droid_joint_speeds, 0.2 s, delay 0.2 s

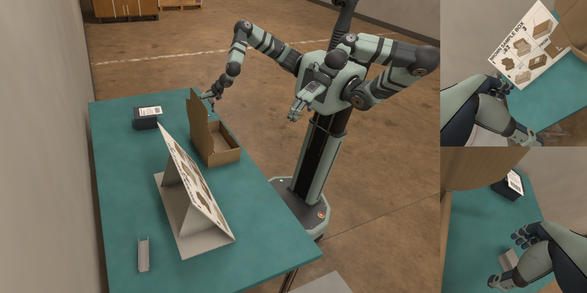R joints 129 33 33 108 69 11 31, 505 -345 105, 1 0 -100, 55 -84 0, 67, tips 12 -1 104, 18 79 105, 3 79 105, -10 79 102. L joints 160 38 57 115 69 -19 -18, 457 191 352, 0 0 -100, -100 0 0, 81, tips 13 10 103, 18 -89 104, 3 -89 105, -11 -90 102. Torso joints 755. Base. Camera 1181 697 854, -47 -62 -63, -82 57 5

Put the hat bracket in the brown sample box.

[0.08, 0.01, -0.41, -0.09, -0.09, -0.15, 0.32, 0.17, 0.000, 0.000, 0.000, 0.000, 0.000, 0.000, 0.000, 0.000, 0.000, 0.000, 0.000, 0.000, 0.01, 0.00, 0.00, -0.01, 0.00, -0.01, -0.01, 0.00, 0.000, 0.000, 0.000, 0.000, 0.000, 0.000, 0.000, 0.000, 0.000, 0.000, 0.000, 0.000, -0.003, 0.000, 0.000, 0.00]
